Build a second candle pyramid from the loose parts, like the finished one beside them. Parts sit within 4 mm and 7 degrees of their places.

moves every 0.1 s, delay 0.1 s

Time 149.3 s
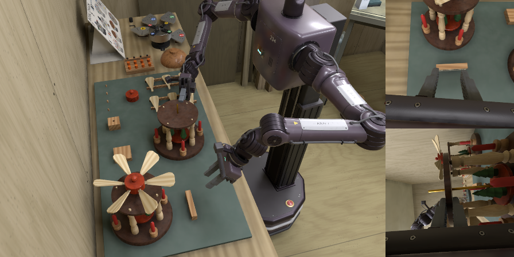C546 R493736509485500401501600499010e526705644 L517733411439579494490500600037e634676415

R501500501
hold
hold
R501500501500500500517
hold
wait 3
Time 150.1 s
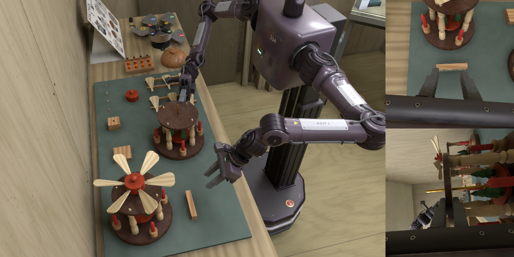C546 R493737509485500401501600500018e526705644 L517733411439579494490500600037e634676415

hold
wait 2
R502499512
R502499523501500501540
R494501527506499504540
R484503525511498507540
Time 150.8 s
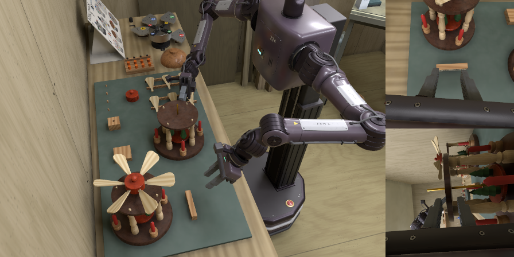C546 R493737513485500401500600500027e528703647 L517733410439579494490500600037e634676415

R477503522513498509540
R475503519515498510540
R475504519516498510540
R475504519516497510528
R475504519515497510500
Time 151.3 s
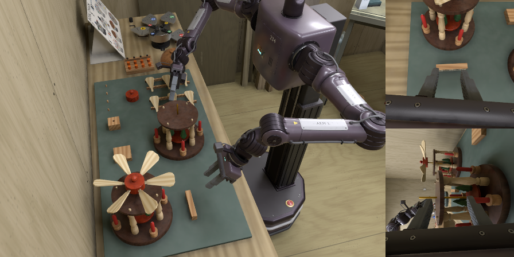C546 R481739525486523404484595525067e529693652 L517733411439579494490500600037e634676415

R475504519515498510500
R475506519516498510500
R475506519516498510500
R475508519515498510500
R475509519515498510500
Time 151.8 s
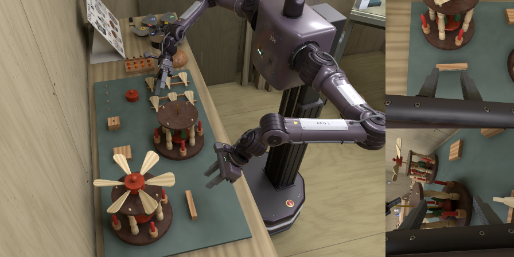C546 R467742535484547413465579550080e527688651 L517733411439579494490500600037e634676415

R476509519516498510500
R475510519516498510500e489495491
R476511519515498510500
R476512519515498510500
R476513519516498510500
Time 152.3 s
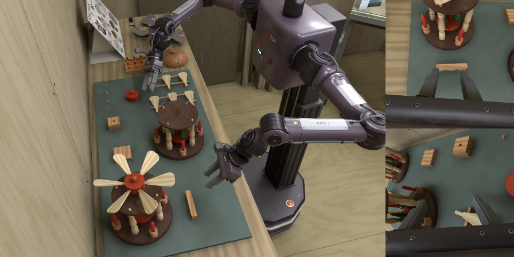C546 R453748545476566429449554567080e522686647 L517733411439579494490500600037e634676415

R475513519516498510500
R476513519516498510500
R476512519515498510500
R477511519515498510500
R478510518514498509500
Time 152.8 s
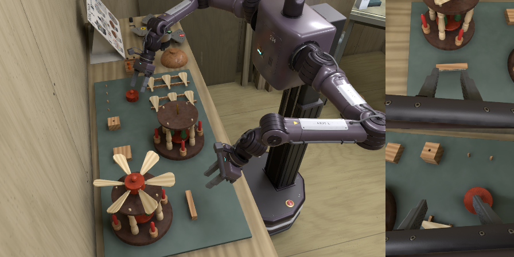C546 R439756555465579449439522576080e517686642 L517733411439579494490500600037e634676415

R483508514511498507500
R489506510507499505500
R494502505504500503500
R499500502
hold
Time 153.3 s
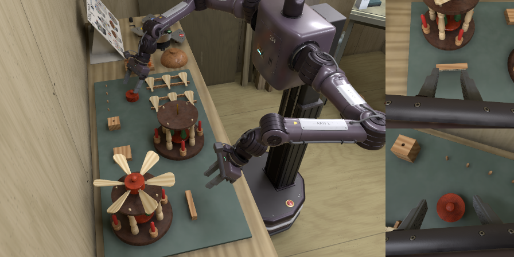C546 R430760562457582463436501577080e514686638 L517733411439579494490500600037e634676416

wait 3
R501500500
hold
hold
R501499500
hold
hold
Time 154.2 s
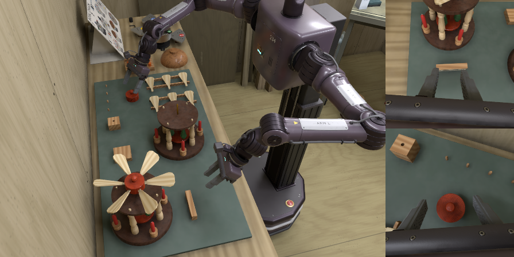C546 R430760562456582463436500577080e514686638 L517733411439579494490500600037e634676416

R502508501
R502517501499500501500
R502524501
R501525501
R501521501
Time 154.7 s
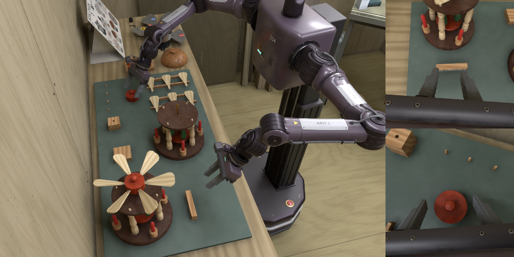C546 R431768562456582463436500577080e514689638 L517733411439579494490500600037e634676416

R501515501
R502508501
hold
hold
R501499500500500500460
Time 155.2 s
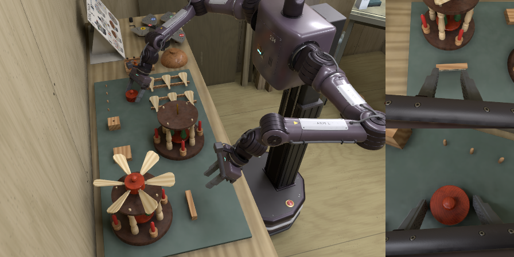C546 R431774562456581463436500577080e514691637 L517733411439579494490500600037e634676416

R501499500500500500460
R500499500500500500460
hold
R501499501500500500460
R501499501500500500490
R501499501500500500490
R501499501500500500490
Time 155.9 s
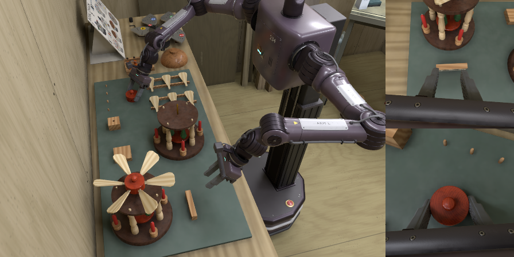C546 R431774562456582463436500577061e514691636 L517733411439579494490500600037e634676416

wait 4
R502488499
R505477495e499489502
R514470485500499500500
R523468476500498500500
R527467470500497500500
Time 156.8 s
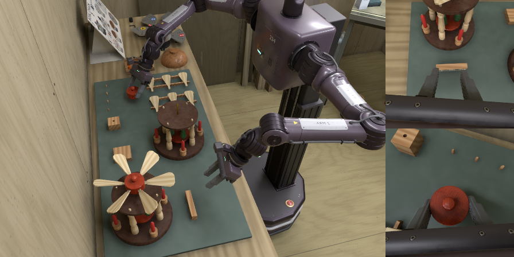C546 R435764557456582462435500576061e514688638 L517733411439579494490500600037e634676416

R528467468500497500500
R527467468500497500500
R527467468500497500500
R528467469
R528467468500498500500
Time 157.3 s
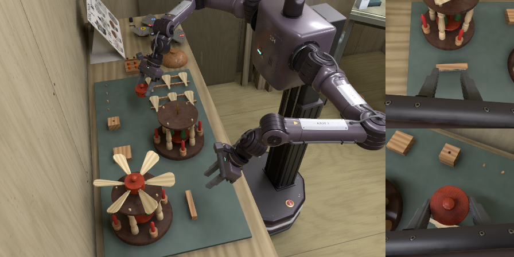C546 R449746540458582460431500573061e511684636 L517733411439579494490500600037e634676415

R527467469500497500500
R528467469500497500500
R528467469500497500500e486485476
R528467469500497500500
R528469468500497500500
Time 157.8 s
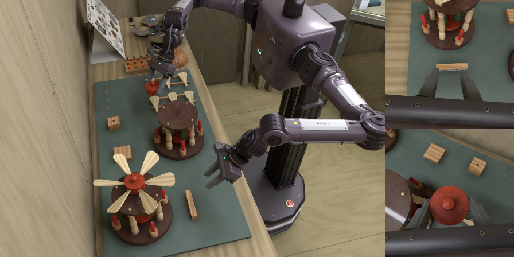C546 R464729522460581458428500569061e505678625 L517733411439579494490500600037e634676415

R530470467500497500500e489480468
R531474466500497500500e492468466
R532480465500497499500e496461465
R531491466e498469465
R528501468500498500500e498484466
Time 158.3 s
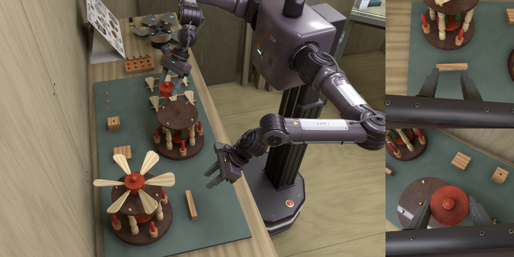C546 R481715503463582456424500565061e500663608 L517733410439579494490500600037e634676416

R523506475
R517507483499498500500
R509504493
hold
R501498502
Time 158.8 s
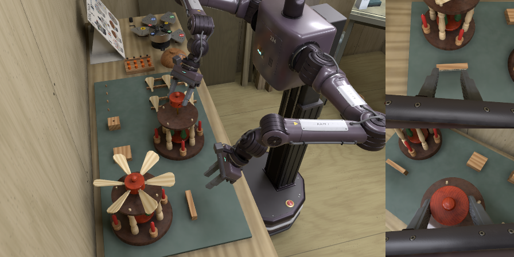C546 R490718492464582455422500563061e500659595 L517733410439579494490500600037e634676415

hold
hold
hold
R500505501501500500500
R499510501
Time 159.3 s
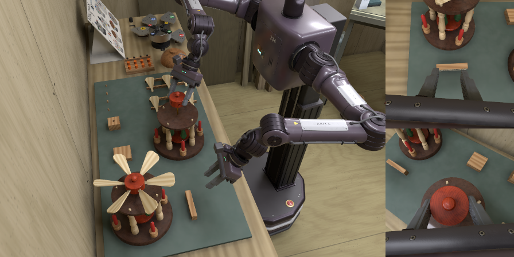C546 R490718492464582455422500563061e500659595 L517733410439579494490500600037e634676415

R499511501
R500511502
R501510502
R501508502
R500504501
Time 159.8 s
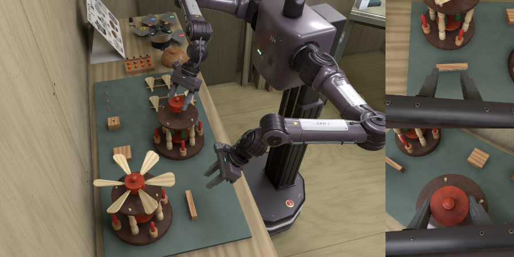C546 R489725492464582456422500563061e499662595 L517733411439579494490500600037e634676415

hold
hold
R501500502
R501500502500500500513
hold
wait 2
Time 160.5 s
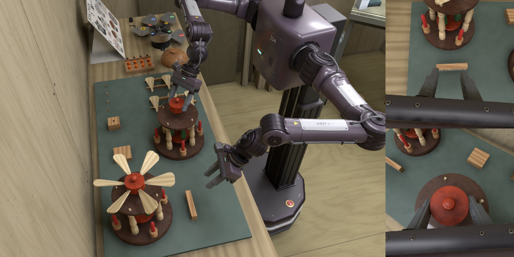C546 R489725492464582456422500563062e499663595 L517733411439579494490500600037e634676415

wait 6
R501499502
hold
hold
R505490507
R509481513500500500474
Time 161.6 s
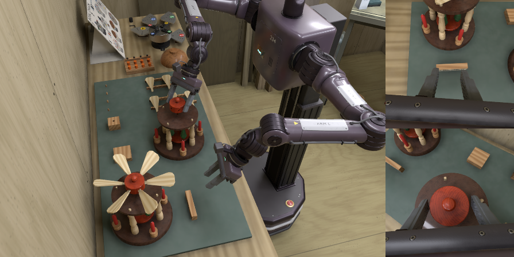C546 R489725492464582456422500563074e499663595 L517733411439579494490500600037e634676415

R511478519500499500500
R510481525500497500500e505488524
R501495535499491500500e508499546
R493510544499485500500
R489520549498482500500
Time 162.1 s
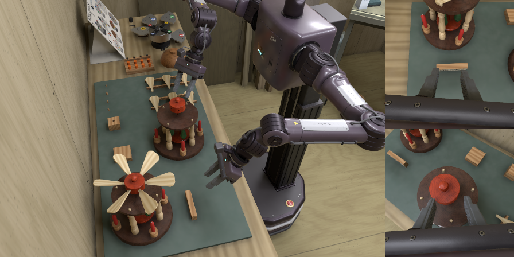C546 R493717503467582453418500558048e501659608 L517733410439579494490500600037e634676415

R489524549498481500500
R491529545498481500500
R493533540498481501500
R494537537498481501500
R494540536498481501500
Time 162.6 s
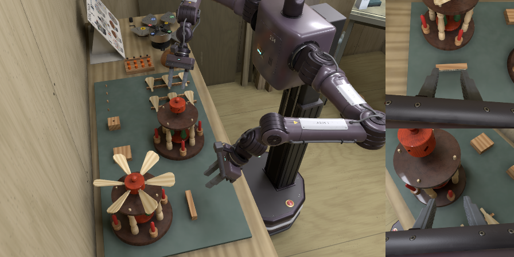C546 R487732528485580442404501526048e515673641 L517732411439579494491500600037e634676416

R494542534498482500500
R494543532498482500500
R495542531498482501500e500505502
R496539529498484501500
R496530523499487501500
